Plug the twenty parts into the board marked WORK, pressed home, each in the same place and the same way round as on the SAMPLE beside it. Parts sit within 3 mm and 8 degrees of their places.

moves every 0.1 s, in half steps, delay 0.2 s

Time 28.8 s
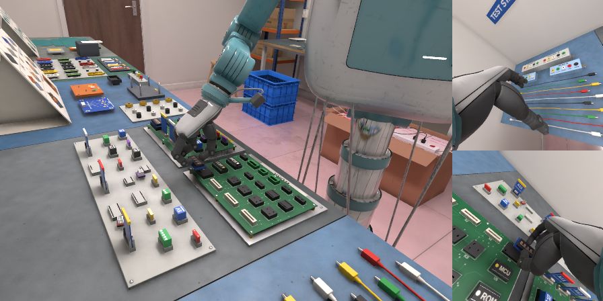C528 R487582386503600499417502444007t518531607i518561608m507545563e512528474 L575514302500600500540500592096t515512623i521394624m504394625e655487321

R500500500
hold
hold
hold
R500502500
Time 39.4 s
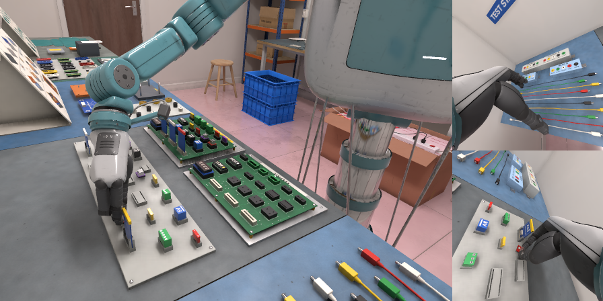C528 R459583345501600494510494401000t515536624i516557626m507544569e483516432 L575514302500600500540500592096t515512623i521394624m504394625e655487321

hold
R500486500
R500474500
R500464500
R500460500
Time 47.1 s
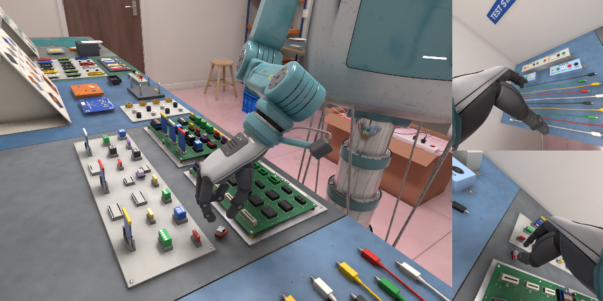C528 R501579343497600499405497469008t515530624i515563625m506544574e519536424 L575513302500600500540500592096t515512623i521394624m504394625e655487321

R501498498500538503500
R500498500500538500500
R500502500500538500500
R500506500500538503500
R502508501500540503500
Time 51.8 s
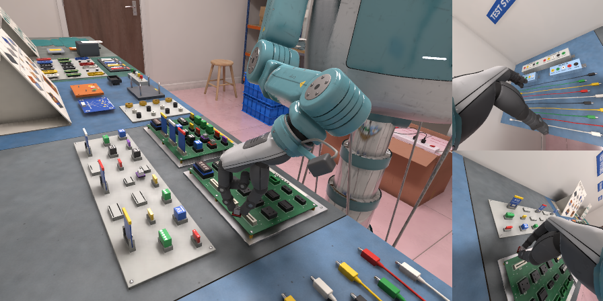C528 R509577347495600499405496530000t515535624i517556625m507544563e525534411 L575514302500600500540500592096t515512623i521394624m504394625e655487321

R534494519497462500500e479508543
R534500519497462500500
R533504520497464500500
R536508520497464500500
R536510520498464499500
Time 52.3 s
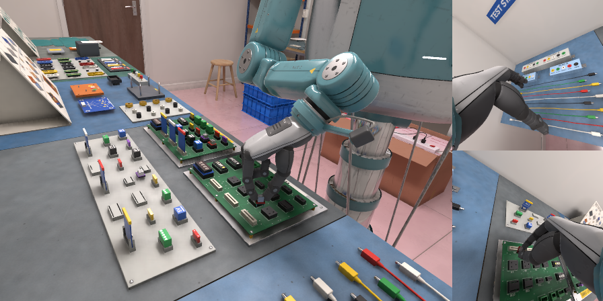C528 R518575352496600495400496495000t515535624i517556625m507544563e521537423 L575514302500600500540500592096t515512623i521394624m504394625e655487321

R534512519498464499500
R531512519496464499500
R531512519496466499500
R525510514498474499500e478494523
R518510510498482499500
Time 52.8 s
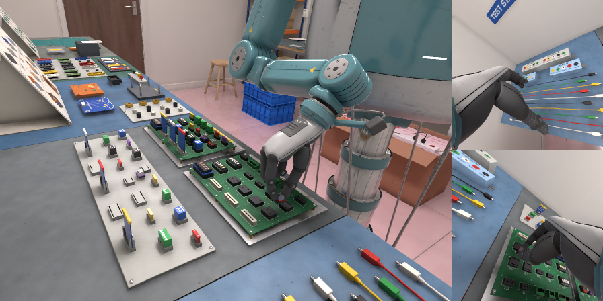C528 R527578357498600492407495463000t515535624i517556625m507544563e517537434 L575514302500600500540500592096t515512623i521394624m504394625e655487321

hold
R503502503500496500500
hold
Rt502509497i501493498m500501500
R498500499
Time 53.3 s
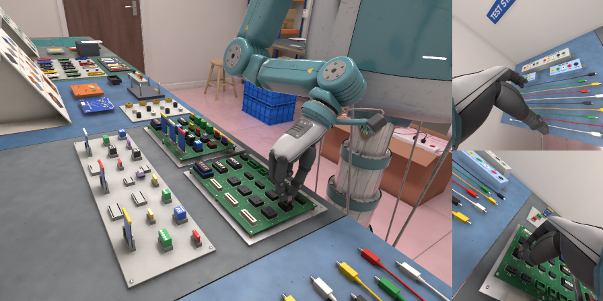C528 R531579359500600491413495452000t515535624i517556625m507544563e513536437 L575514302500600500540500592096t515512623i521394624m504394625e655487321

hold
R500502500503498500500
hold
R501504498
R501506498
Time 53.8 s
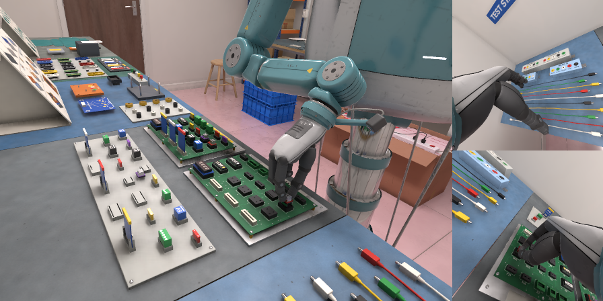C528 R531579359500600492413496451000t516536623i517557626m507545563e513536437 L575514302500600500540500592096t515512623i521394624m504394625e655487321

R500508500
R499508502
R499510502
hold
hold
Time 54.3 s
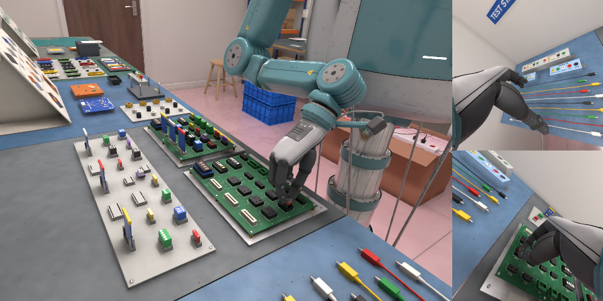C528 R531580359500600492413496451000t516536623i517557626m507545563e513536437 L575513302500600500540500592096t515512623i521394624m504394625e655487321

R497508503t500509497i501489496
Rt501516495i502483493
R497512503t501519493i503480491
R497516503t502519493
R499520504
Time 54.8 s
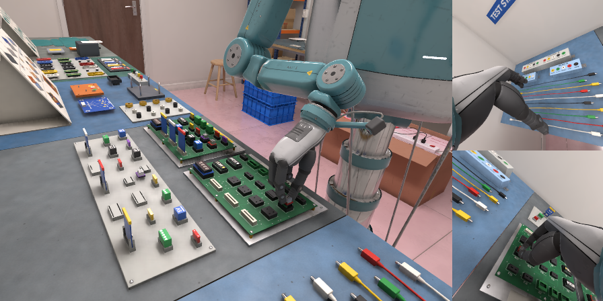C528 R531581359500600491413496451000t516536624i516556625m507545563e513536437 L575514302500600500540500592096t515512623i521394624m504394625e655487321

R499522504
R500526503
R500528503
R499528504
R499526504
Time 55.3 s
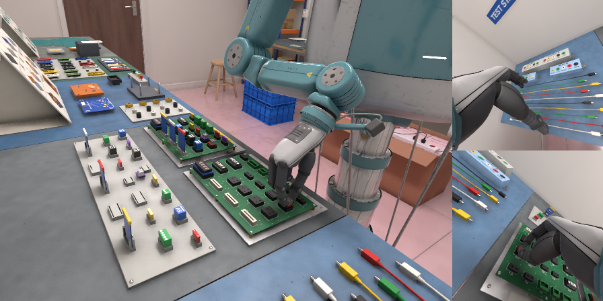C528 R531582359500600490413495451000t517536624i520555625m507545563e514536438 L576513302500600500540500592096t515512623i521394624m504394625e655487321

R500518503
R499512502
R500508500
R500502500
hold
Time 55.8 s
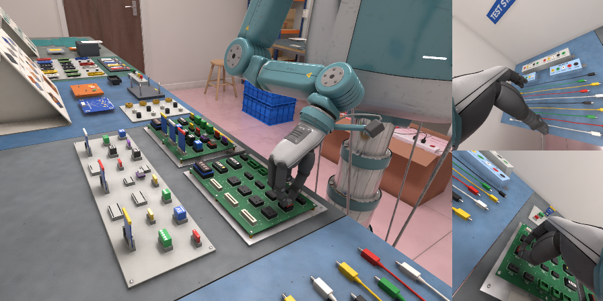C528 R531582359500600491413496451000t516536624i521555625m507545563e514537438 L575514302500600500540500592096t515512623i521394624m504394625e655487321

hold
R500502500
hold
Rt501515495i499485493
Rt500505498i499495498
R500500500t500499500i500501500
Ri501501500
R500496500t501498500i501502500
R500482500t500498500i500502500
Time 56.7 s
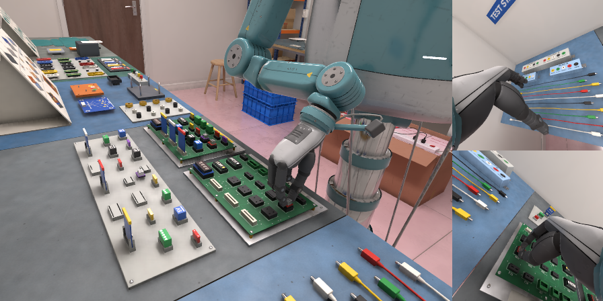C528 R531582359500600492413496451001t516535624i520556625m507545563e514537438 L575514302500600500540500592096t515512623i521394624m504394625e655487321

R497470500t500497500i500503500
R480466504i500503500m500500501
R461470512502500501500i498504500m500499505e464486511
R435476521i497503500m500500506e446478523
R414482527502500501500i497503500m500500506e438470536
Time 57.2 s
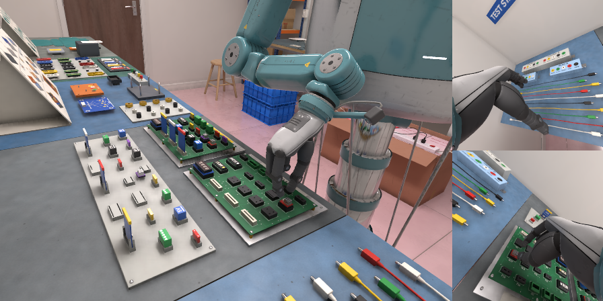C528 R528576360500600492413496451006t516531624i521560625m507545563e512536438 L575514302500600500540500592096t515512623i521394624m504394625e655487321

R405488532502502501500i497502500m499500506e437464546
R399490532503502503500t499499500e438458547
R399496532i498500500m500499504e440452546
R399500532503502503500i499500500m500500502e443448546
R399502532m500499501e447444544
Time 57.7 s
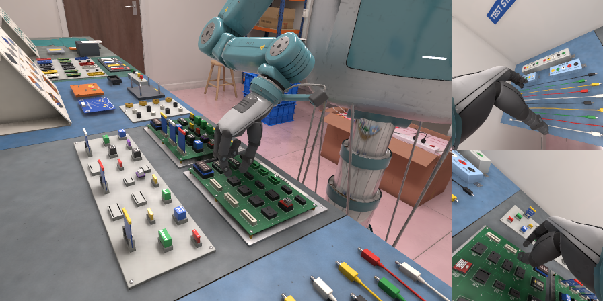C528 R504572367498600494413495452008t515531624i516563625m506544572e497528448 L575513302500600500540500592096t515512623i521394624m504394625e655487321

R399502532502502501500m500500501
R398504534503502503500
R398506534
R403506530
R410506528502500501500
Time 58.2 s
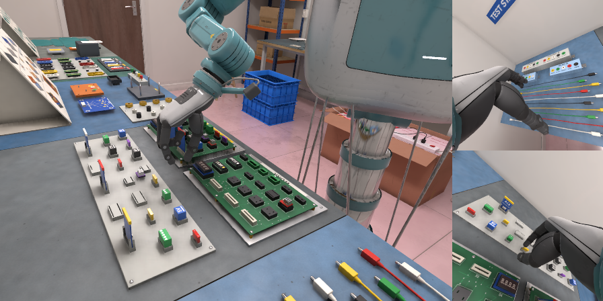C528 R477572376496600496412495453008t515530624i516563625m506544574e483513459 L575514302500600500540500592096t515512623i521394624m504394625e655487321

R427504524503502503500e478460510
R446502517
R472502508
hold
hold
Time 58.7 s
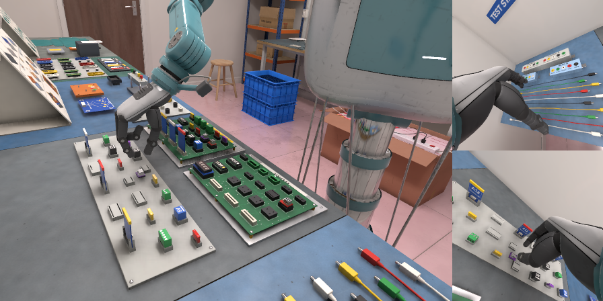C528 R457573382495600498412495453008t515530624i516563625m506544574e476501464 L575514302500600500540500592096t515512623i521394624m504394625e655487321

hold
hold
R500514500499498502500
R500528500
R502538501500498500500
R502540501500496500500
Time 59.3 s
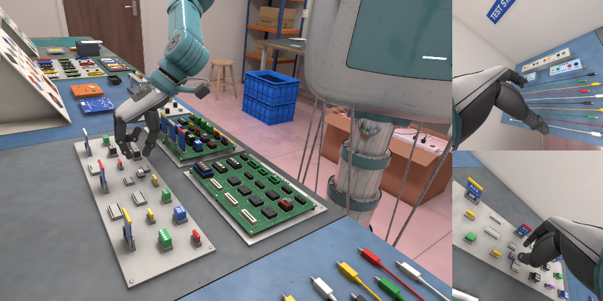C528 R457576382495600497412494453008t515530624i516563625m506544574e477501464 L575514302500600500540500592096t515512623i521394624m504394625e655487321

R502536501499496502500
R502530501
R500520500
hold
hold
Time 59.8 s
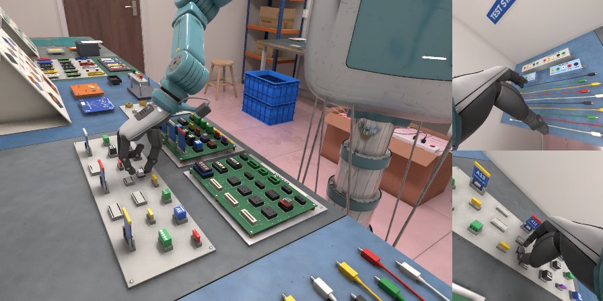C528 R457585383494600497413494451008t515530624i516563625m506544574e480507463 L575514302500600500540500592096t515512623i521394624m504394625e655487321

hold
Rt500504501i500497501
hold
Rt500504500i500496500
Rt500506500i500494500
Rt500506500i501494500
Rt500501500i500499500
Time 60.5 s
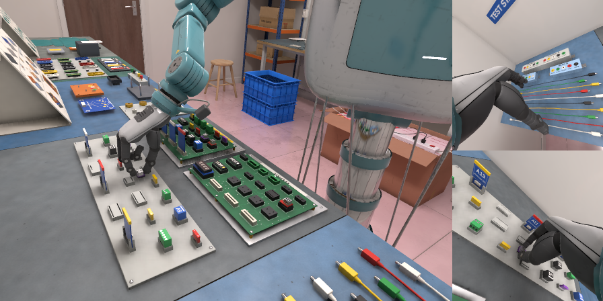C528 R457585383494600497413493451003t515534625i516560626m506544574e480507463 L575514302500600500540500592096t515512623i521394624m504394625e655487321

Rt501504498i501495498m500500499
Rt501506497i501493497m500500497
R500498500
R500494500t501509497i502491497m500500497
R500490500t501510497m500500497
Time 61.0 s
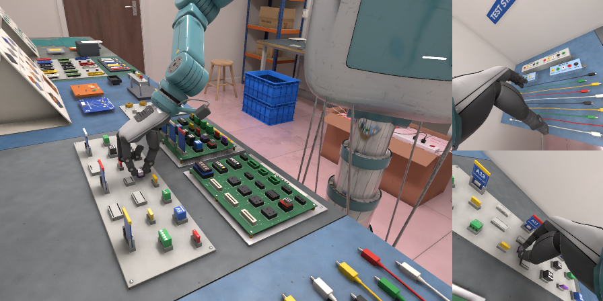C528 R457585383494600497413493451000t515536624i516557626m506544573e480507463 L575514302500600500540500592096t515512623i521394624m504394625e655487321

R500486500t501511497i502490497m500500497
R500488500i501490497m500500497
hold
R500498500t501509497m500500497
hold
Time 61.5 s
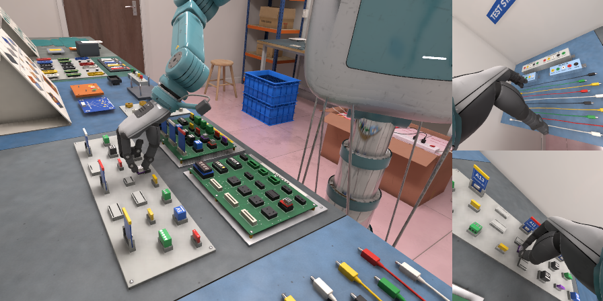C528 R457582382494600497413493451000t515537624i517557626m506544569e479506463 L575514302500600500540500592096t515512623i521394624m504394625e655487321

hold
R514486496m500500497
R532474493
R550468490498500499500
R565468485m500501498e504508495
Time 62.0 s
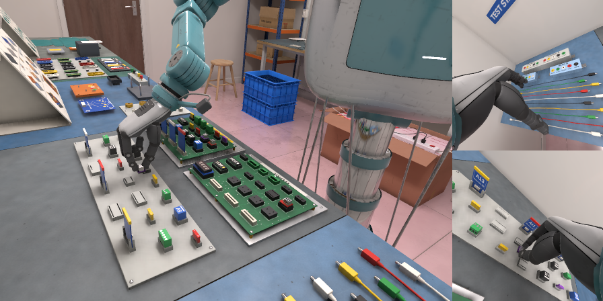C528 R458581382494600497413493451000t515536624i516556626m506544566e479506464 L575514302500600500540500592096t515512623i521394624m504394625e655487321

R585474481497500497500e513526488
R599482477e526544482
R605490476497500497500
R606496475497500497500
R606504477498500496500
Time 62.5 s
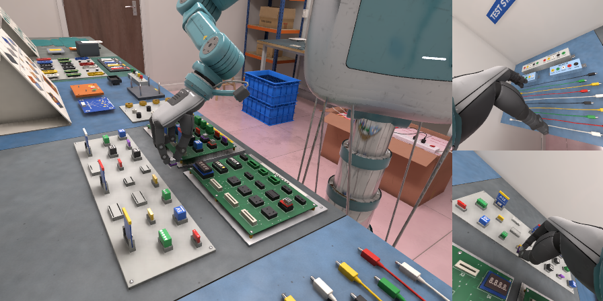C528 R478574378496600495413494451000t515536624i516556626m507545563e482511462 L575514302500600500540500592096t515512623i521394624m504394625e655488321

R606508477498500496500
R606512475497502497500e561556463
R605514476497502497500e562550461
R592516479497500497500e559540468
R575518483e550530475
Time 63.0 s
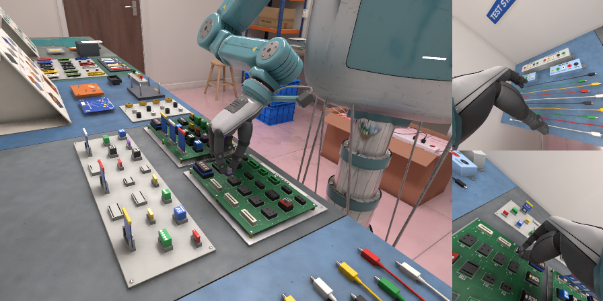C528 R506575371498600492412495452000t515536624i516556626m507545563e497527454 L575513302500600500540500592096t515512623i521394624m504394625e655487321

R557518488498500499500
R541516493
R521508497
R506502500
hold
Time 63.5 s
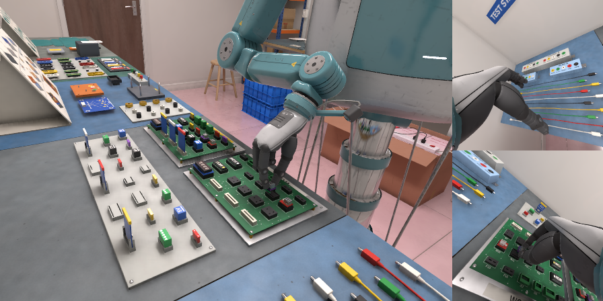C528 R525579367499600490412495453000t515536624i516556626m507545563e510535447 L575514302500600500540500592096t515512623i521394624m504394625e655487321

Rt502509497
hold
R500502500
R498504499501502498500
R498508499
R500508500
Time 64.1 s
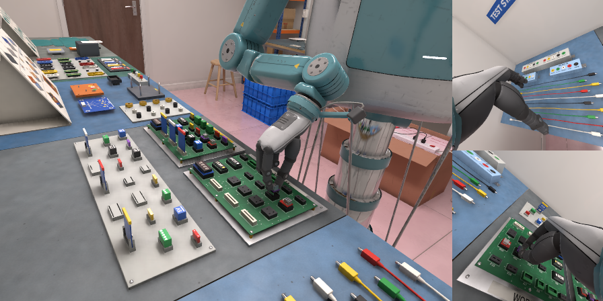C528 R526579367499600490412495452000t516536624i516556626m507545563e510535447 L575514302500600500540500592096t515512623i521394624m504394625e655487321

R500510500
R500510500
hold
R499508502
hold
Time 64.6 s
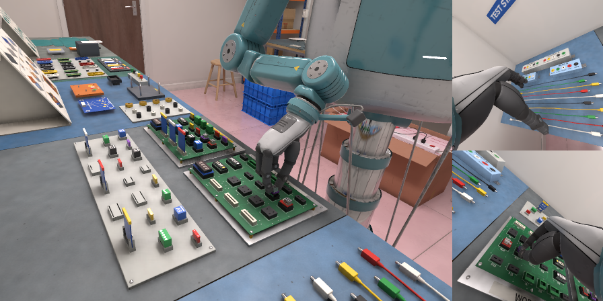C528 R526581367500600491412496453000t516536624i516556626m507545563e511535447 L575513302500600500540500592096t515512623i521394624m504394625e655487321

hold
R499502502
R499496502
R500496500
R500496500
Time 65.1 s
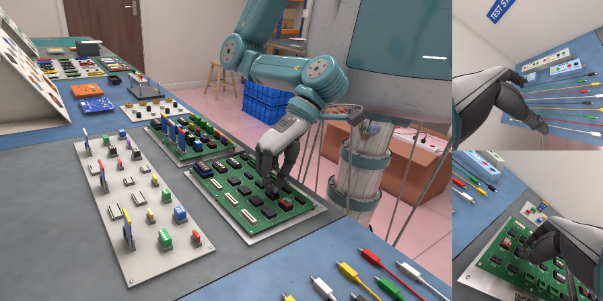C528 R526580367500600491412496453000t516536624i516556626m507545563e511535447 L575514302500600500540500592096t515512623i521394624m504394625e655487321

R500496500
hold
hold
hold
R500500500502494501500
R500498500504490501500
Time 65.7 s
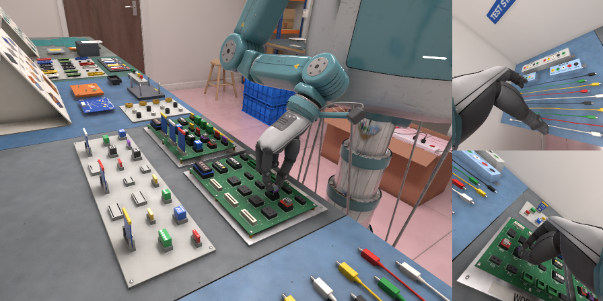C528 R526580367500600491412496453000t516536624i516556626m507545563e511535447 L575514302500600500540500592096t515512623i521394624m504394625e655487321

R500498500504492501500
hold
hold
R498502499
R498504499
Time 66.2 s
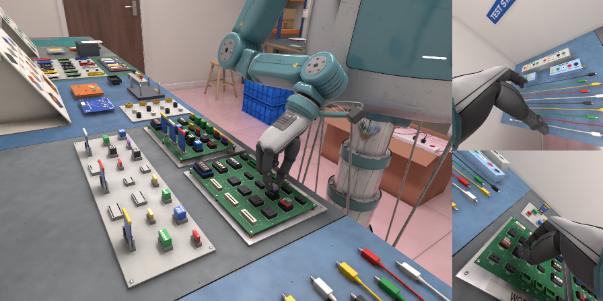C528 R526579367499600493414496449000t516536624i516556626m507545563e509535446 L575514302500600500540500592096t515512623i521394624m504394625e655487321

R500506500
R500508500
R500510500
R500510500
hold
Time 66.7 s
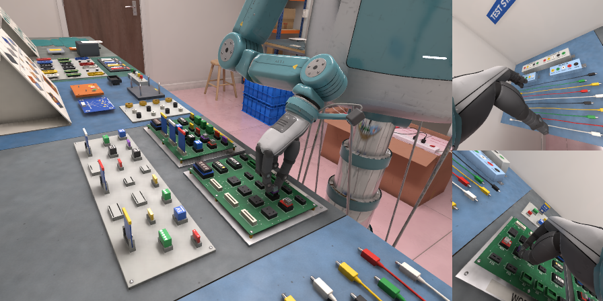C528 R526580367499600493414496449000t516536624i516556626m507545563e510535446 L575513302500600500540500592096t515512623i521394624m504394625e655487321

hold
R499508502t501511497i502488495m500500501
Rt502518494i503481492
R500512503t502521493i504479491
R500516503
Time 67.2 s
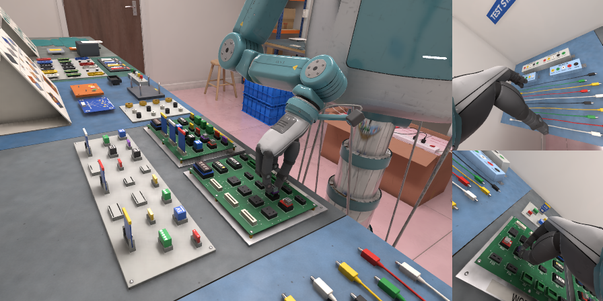C528 R526581367499600493414496449000t516536624i516555625m507545563e510535447 L575514302500600500540500592096t515512623i521394624m504394625e655487321

R500520503m500500499
R500522503
R502526504
R500526506t502522492
hold
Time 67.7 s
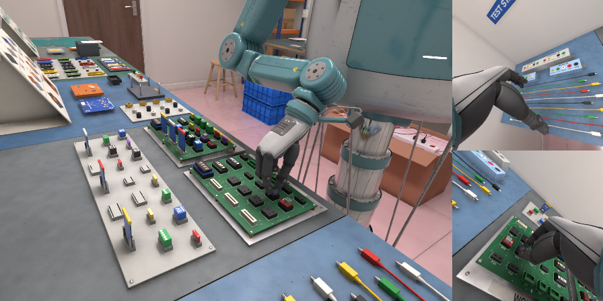C528 R526582367499600492414496449000t515536624i516555625m507545563e510535447 L576513302500600500540500592096t515512623i521394624m504394625e655487321

hold
R499520504
R499516504e494500498
R497510503
R499504502
R499504502502500501500
hold
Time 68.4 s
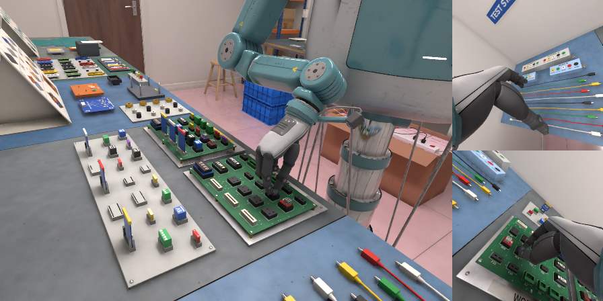C528 R526582367500600493414496449000t515537624i516555625m507545562e509535446 L576514302500600500540500592096t515512623i521394624m504394625e655488321

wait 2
R499504502t501511496i502490496
R499502502t500500499i500499500
Rt500499500i500501500
R499498502t500499500i500501500
R499486502t500499500i500502500
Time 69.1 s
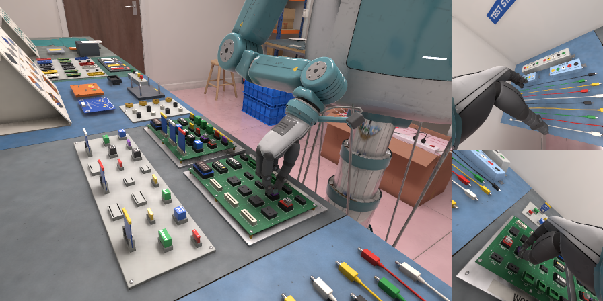C528 R526582367499600493414496449000t516535624i516556626m507545562e509535446 L575514302500600500540500592096t515512623i521394624m504394625e655487321

R497474503t500498500i500503500
R484466510t500495499i499506499m500499504
R466464518t500496500
R441466532500502503500t500498500i499504500m500499508
R424468543m500500504e440458546
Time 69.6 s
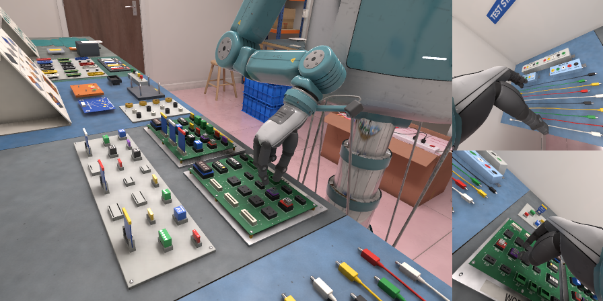C528 R523576369499600493414496449006t515531624i516560625m507545564e508534447 L575514302500600500540500592096t515512623i521394624m504394625e655487321

R416470549500502503500e430444554
R412472551500502503500m500500502e432434555
R412476551500502503500e435424555
R411480552502504504500e436412553
R409486551m499500502
